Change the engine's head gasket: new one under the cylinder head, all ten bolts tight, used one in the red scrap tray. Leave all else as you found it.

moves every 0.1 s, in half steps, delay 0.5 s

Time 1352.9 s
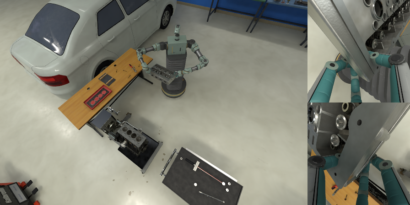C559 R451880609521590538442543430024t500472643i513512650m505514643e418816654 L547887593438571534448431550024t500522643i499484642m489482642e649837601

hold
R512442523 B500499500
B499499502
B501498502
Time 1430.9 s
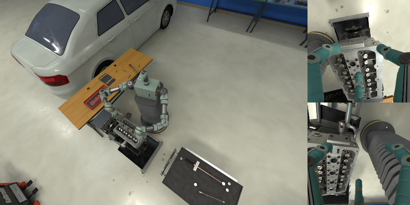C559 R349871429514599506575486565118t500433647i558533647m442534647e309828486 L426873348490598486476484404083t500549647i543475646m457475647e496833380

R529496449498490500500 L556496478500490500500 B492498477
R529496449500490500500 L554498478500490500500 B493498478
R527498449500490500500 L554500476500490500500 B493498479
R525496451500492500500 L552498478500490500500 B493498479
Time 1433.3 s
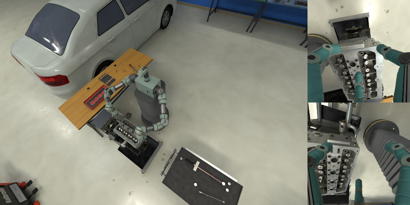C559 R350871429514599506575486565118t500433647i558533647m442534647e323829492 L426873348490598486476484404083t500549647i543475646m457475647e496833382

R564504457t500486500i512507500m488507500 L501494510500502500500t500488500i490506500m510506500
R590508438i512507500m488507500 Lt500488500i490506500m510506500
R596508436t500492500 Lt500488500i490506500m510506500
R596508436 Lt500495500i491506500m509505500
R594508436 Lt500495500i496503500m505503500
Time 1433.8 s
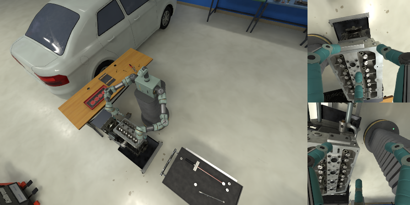C559 R350871429514599506575486565118t500433647i558533647m442534647e323829492 L426873347490598486476484404083t500549647i543475646m457475647e496833382

R594508438e574510420 Lt500496500i496502500m504502500
R594508438e579516425 Lt500492498i492504498m508505497
R594508438 Lt500499500i498501500m502501500
R588508440
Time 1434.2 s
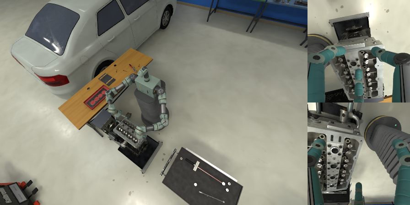C559 R362873420514599506575486565142t500419647i571541647m429541647e330829481 L426873348490598486475484405059t500536647i533481646m467481647e496833382

R573512450
R553514466
R541514490
R537508506
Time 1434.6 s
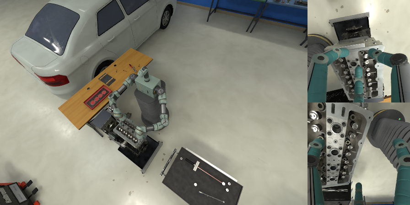C559 R378875408514599506575486565142t500418647i571541647m429541647e341830468 L426873348490598486475484405044t500529646i526485646m474485646e496833382

R532502497
R525496473
R521492456500502500500
R521490450
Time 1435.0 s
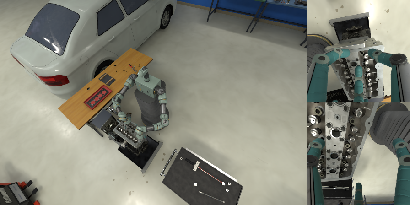C559 R392877398514599506575486565142t500418647i571541647m429541647e354831458 L427873348490598486475484405044t500530647i526485646m475485647e496833382

R521492450
R515490448t500495498
R493488448
R474488459
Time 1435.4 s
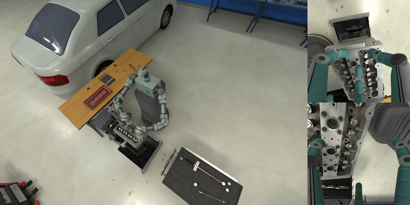C559 R397878396514599506575486565142t500418647i571541647m429541647e358832455 L426873348490598486475484405044t500530647i526485646m475485647e496833382

R465492492
R471498529t500501500
R478500555t500501500
R480502560
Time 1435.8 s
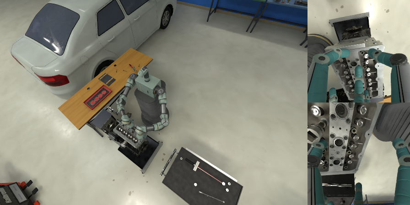C559 R401877387514599506575485564142t500420647i571541647m429541647e369829450 L427873348490598486475484405044t500530647i526485646m475485647e496833382

R478504559
R484504560t500505503 L500496504
R506506560t500507504
R527506549t500504502
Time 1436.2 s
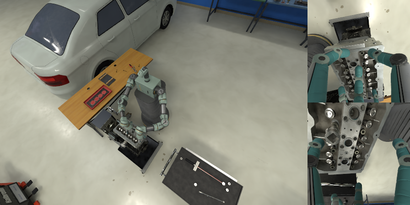C559 R397876383514599506575486564142t500418646i571541647m429541647e372827448 L426873348490598486475484405044t500530647i526485646m475485647e496833382

R536504516t500501500
R528498481t500499499
R521492456
R519490450
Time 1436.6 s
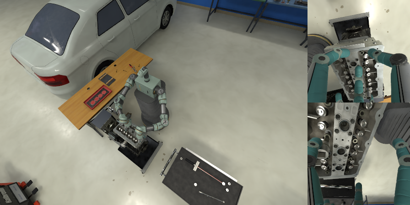C559 R393878392513599505575486565142t500416646i571541647m429541647e359831455 L426873348490598486475484405044t500530647i526485646m475485647e496833382

R521490450
R515490448t500495498
R493490448t500493498
R474488459
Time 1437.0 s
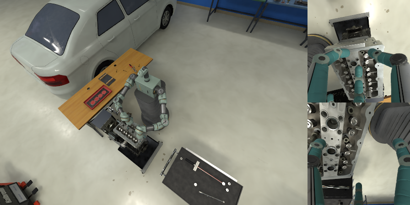C559 R398878396514599506575486564142t500419647i571541647m429541647e358832455 L426873348490598486475484405044t500530647i526485646m475485647e496833382

R465492494t500499500
R471496529t500501500
R478502555
R478502559t500501500
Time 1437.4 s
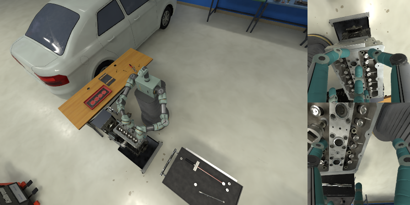C559 R401877386514599506575485564142t500419647i571541647m429541647e373828448 L427873348490598486475484405044t500530647i526485646m475485647e496833382

R478504559
R484504558t500506503
R506506558t500507503
R526506552t500503501
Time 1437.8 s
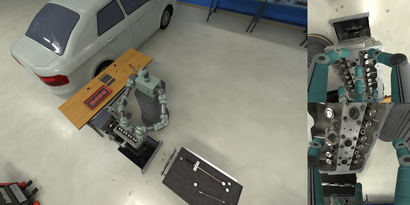C559 R397877383514599506575486564142t500417647i571541647m429541647e372828448 L426873348490598486475484405044t500530647i526485646m475485647e496833382

R528506537
Rt500499500
Rt500499500
hold
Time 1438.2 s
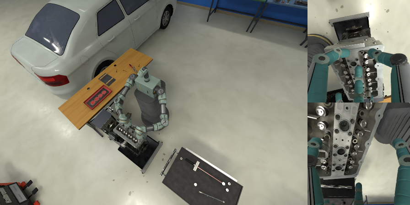C559 R393878392513599505575486564142t500416646i571541647m429541647e359831455 L426873348490598486475484405044t500530647i526485646m475485647e496833382

R500496502
hold
hold
R501496506 L498496504
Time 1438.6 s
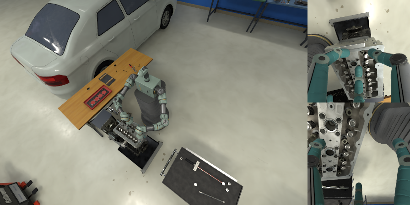C559 R397879399513599505575486564142t500419647i571541647m429541647e356833457 L427873348490598486475484405044t500530647i526485646m475485647e496833382

R499496506 L499494506
hold
L499496506
hold
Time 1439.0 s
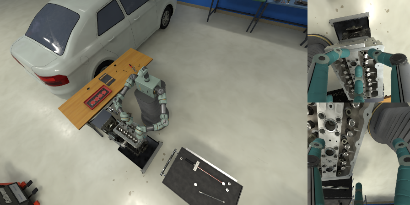C559 R397879399514599506575486564142t500418647i571541647m429541647e356833457 L426873348490598486475484405044t500530647i526485646m475485647e496833382

hold
R501494476
R503490447
R511488432
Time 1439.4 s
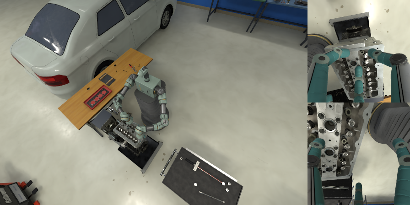C559 R397879399514599506575486564142t500418647i571541647m429541647e355832457 L426872349490598486475484405044t500530647i526485646m475485647e496833382

R517490436 L500496502
R515488436t500494498
R503488433t500486495
R485496473t500483493
R483504530t500492496
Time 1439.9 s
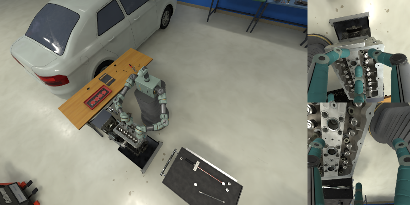C559 R397878395514599506575486564142t500418647i571541647m429541647e359832455 L426873349490598486475484405044t500530647i526485646m475485647e496833382

R477504569t500500499
R476502579t500503502
R486504576t500506503e437526537
R507506568t500512506e457526529
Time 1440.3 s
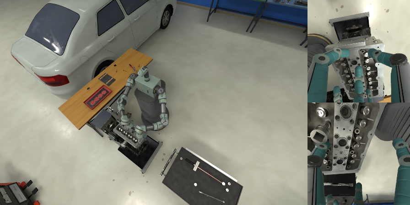C559 R399876384514599506576485563142t500422649i571541647m429541647e373828448 L426872349490598486475484405044t500530647i526485646m475485647e496833382

R516502522t500510504
R517494470t500502501
R518490440t500499499
R519490436
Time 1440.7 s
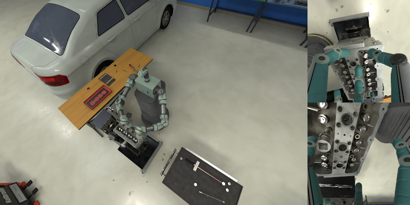C559 R394878391513599505575487565142t500410643i571541647m429541647e359832455 L425873349490598486475484405044t500530647i526485646m475485647e496833381

R509488437498498500500t500493497
R496490438t500485495
R482496482t500485495
R483500534t500495498
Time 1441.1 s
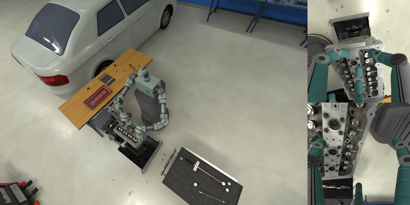C559 R396878395514599505575486564142t500421648i571541647m429541647e359833455 L426872349490598486475484405044t500530647i526485646m475485647e496833382

R477502569t500501501
R478502575t500503501
R486506574t500506503
R505506568t500512505
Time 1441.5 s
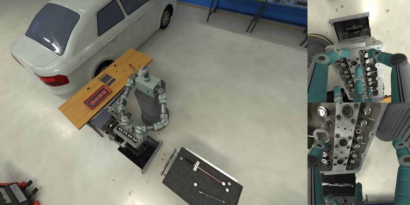C559 R399877383514599506575485564142t500418646i571541647m429541647e375828447 L426873348490598486475484405044t500530647i526485646m475485647e495833382

R517502524t500510504
R517496472t500502501
R520492440
R519490434t500498499
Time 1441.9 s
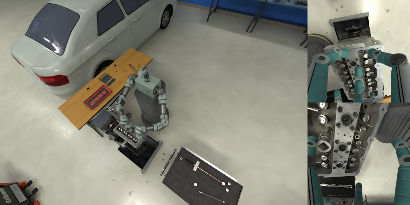C559 R394878391513599505575487565142t500410643i571541647m429541647e360833455 L426873348490598486475484405044t500530647i526485646m475485647e496833381

R511488436t500494498
R496488438t500486495
R482496482t500487495
R481500534t500496498
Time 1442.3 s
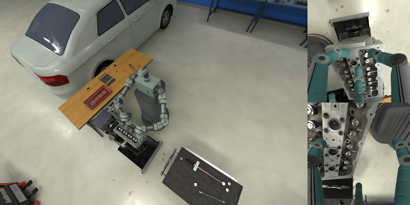C559 R396878396514599505575486565142t500421648i571541647m429541647e359834455 L426872349490598486475484405044t500530647i526485646m475485647e496833382

R477504569t500501500
R478502575t500503501
R488506574
R507506568t500512505
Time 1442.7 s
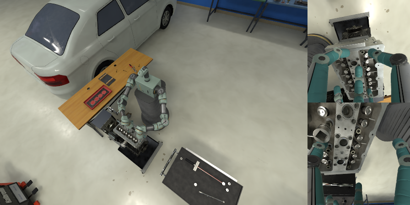C559 R399877382514599506575485564142t500418647i571541647m429541647e375829447 L426873348490598486475484404044t500530647i526485646m475485647e496833382

R517500524t500509504
R515494472t500502501
R518490440t500499500
R519492436t500498499
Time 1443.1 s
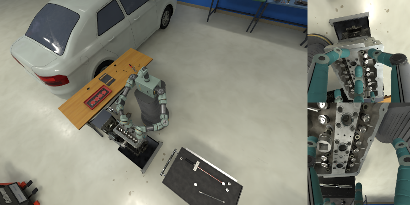C559 R394878391513599505575487565142t500410643i571541647m429541647e360833455 L426873349490598486475484405044t500530647i526485646m475485647e496833381

R511490434t500492497
R496490438t500485495
R482496480t500485495
R483500534t500495498
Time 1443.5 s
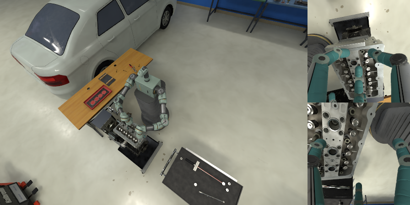C559 R397878394514599505575486564142t500421648i571541647m429541647e363833453 L426872349490598486475484405044t500530647i526485646m475485647e496833382

R477502569t500501500
R478502577t500503501e426534538
R486506574t500507503
R505506568t500513506
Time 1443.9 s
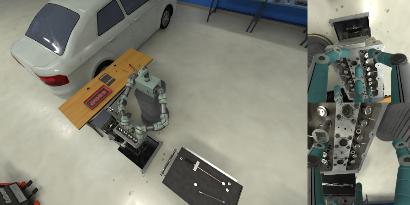C559 R399877382514599506575485564142t500418647i571541647m429541647e375829447 L426873348490598486475484404044t500530647i526485646m475485647e495833382

R516502522t500511505
R517494472t500502501
R520490440t500498499
R519490436
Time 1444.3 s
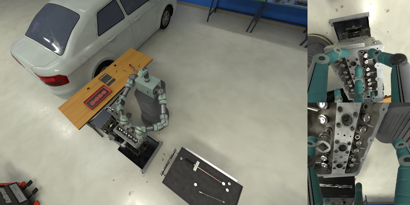C559 R395878390513599505575487565142t500408642i571541647m429541647e363833453 L426873348490598486475484405044t500530647i526485646m475485647e496833381

R511488436
R494490438t500486495
R482496482t500487495
R481500534t500496499
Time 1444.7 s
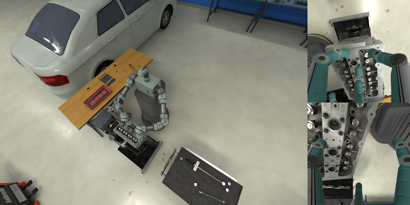C559 R397879394514599505575486564142t500421648i571541647m429541647e363834453 L426872349490598486475484405044t500530647i526485646m475485647e496833382

R477504569t500501501
R478502575t500503501
R490506573
R505508572t500512505
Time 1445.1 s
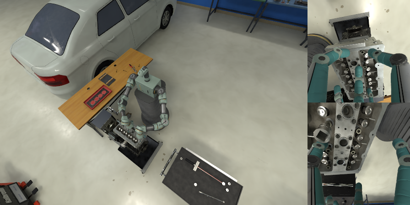C559 R399877384514599506575485564142t500420647i571541647m429541647e374830448 L426873349490598486475484405044t500530647i526485646m475485647e496833382

R511504551t500509504
Rt500502501
Rt500499500
Rt500498499
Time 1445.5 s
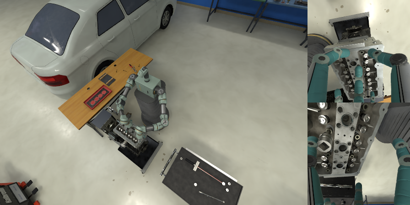C559 R395878390513599505575487565142t500409643i571541647m429541647e364834453 L426873348490598486475484405044t500530647i526485646m475485647e496833381

hold
hold
hold
R499498506
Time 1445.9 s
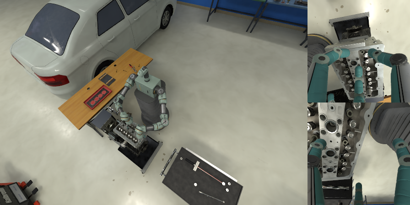C559 R396879399514599505575486565142t500420648i571541647m429541647e356836457 L426872349490598486475484405044t500530647i526485646m475485647e496833382

hold
hold
hold
hold
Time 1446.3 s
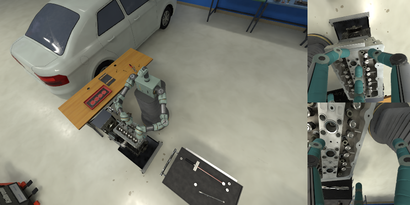C559 R396880399514599506575486564142t500418647i571541647m429541647e356836457 L426873349490598486475484405044t500530647i526485646m475485647e496833382

R505492475
R511490449
R519488432
R521490435
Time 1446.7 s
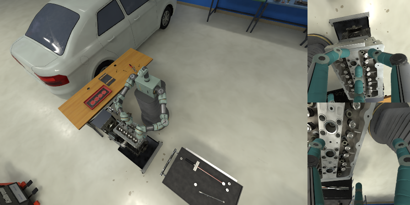C559 R395880399514599506575486564142t500418647i571541647m429541647e356836458 L426872349490598486475484405044t500530647i526485646m475485647e496833382

R515488434t500494498
R499488436t500486495
R484498478t500485495
R483500532t500494498
R477504569t500501500
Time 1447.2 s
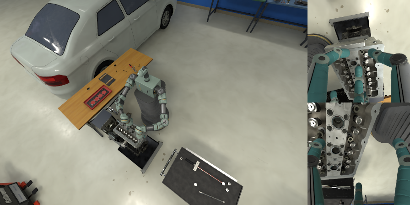C559 R396879392514599506576485563142t500423648i571541647m429541647e363834453 L426872349490598486475484405044t500530647i526485646m475485647e496833382

R476500577t500503501
R486504576t500506502e439530535
R505506568t500511505
R516502522t500509504
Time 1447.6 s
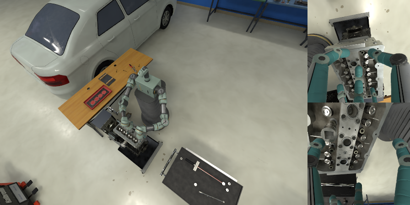C559 R398878382514599506575485564142t500416646i571541647m429541647e372831449 L426873348490599487475484404044t500530647i526485646m475485647e495833381

R517494470t500502501
R520490440t500499500
R519490436t500498499
R511488436t500492497
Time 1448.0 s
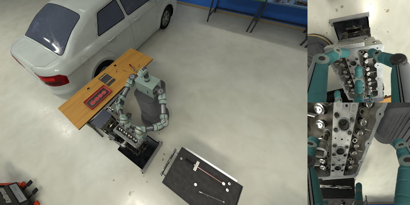C559 R394879395514599505575486565142t500415645i571541647m429541647e359837456 L425872349490598486475484405044t500530647i526485646m475485647e496833381

R496490438t500485495
R482496482t500485495
R481500534t500495498
R477502569t500501500
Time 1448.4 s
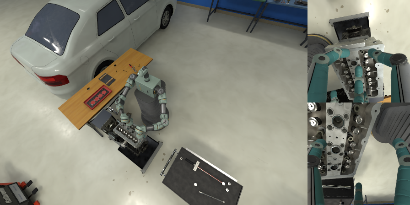C559 R398879391514599506576485563141t500429650i571541647m429541647e367835452 L426872349490598486475484405044t500530647i526485646m475485647e496833382

R476502575t500503501
R488506574t500507503
R505508566t500512505
R514502523t500510504
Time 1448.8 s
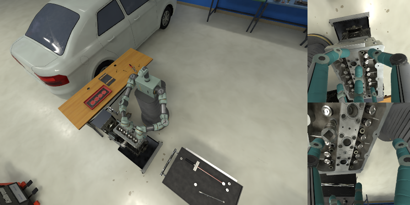C559 R398878382514599506575485564142t500415646i571541647m429541647e373832449 L426873348490599486475484404044t500530647i526485646m475485647e495833381

R515494472t500502501
R520490440t500499500
R520490438
R511490436t500492497
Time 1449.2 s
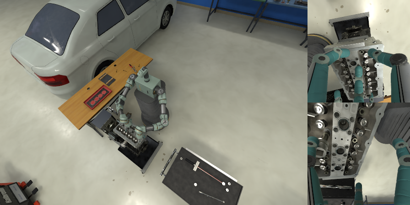C559 R394879394514599505575487565142t500415645i571541647m429541647e359837456 L425872349490598486475484405044t500530647i526485646m475485647e496833381

R494490440t500486495
R482496482t500487495
R483500534t500496498
R479502569t500501501e425544536
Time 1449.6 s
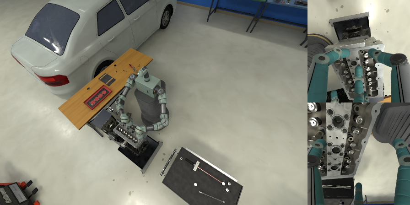C559 R398879391514599506576485564141t500428650i571541647m429541647e367835451 L426872349490598486475484405044t500530647i526485646m475485647e496833382

R478504575t500503501
R484506574t500507503
R503508568t500513505
R515500525t500510504
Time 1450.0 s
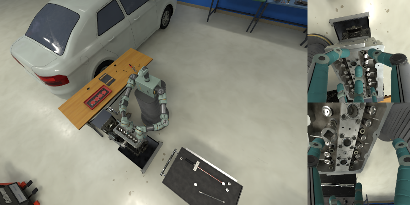C559 R398878382514599507575485564142t500416646i571541647m429541647e376831447 L426873348490599486475484404044t500530647i526485646m475485647e496833382

R515496472t500502501
R520490440t500498500
R519490436t500497499
R513488436
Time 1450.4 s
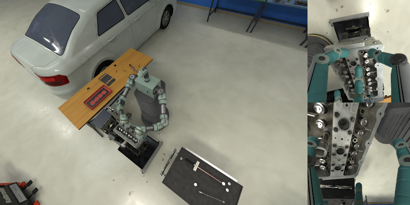C559 R394879393513599505575487565142t500412644i571541647m429541647e362838454 L426873349490598486475484405044t500530647i526485646m475485647e496833381

R496490438t500485495
R484498480t500485494
R481500534t500495498
R479504569t500501500
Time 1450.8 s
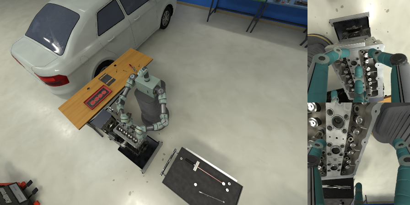C559 R397879391514599506576485563141t500428650i571541647m429541647e368836452 L426872349490598486475484405044t500530647i526485646m475485647e496833382

R476502577
R486504574t500507503
R505504568t500513506
R516500522t500511505
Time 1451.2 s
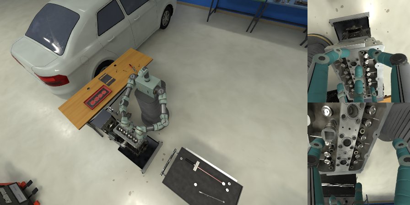C559 R398878382514599506575485564142t500415645i571541647m429541647e373834449 L426873348490599486475484404044t500530647i526485646m475485647e495833381

R517496472t500502501
R520492440t500498499
R519490436
R509488437t500493497
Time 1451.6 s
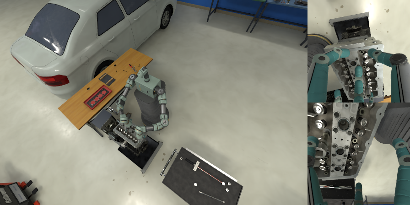C559 R394879393513599505575487565142t500412644i571541647m429541647e362838454 L425872349490598486475484405044t500530647i526485646m475485647e496833381

R494488438t500486495
R482496482t500487495
R483500534t500496499e466528518
R479504571t500501501
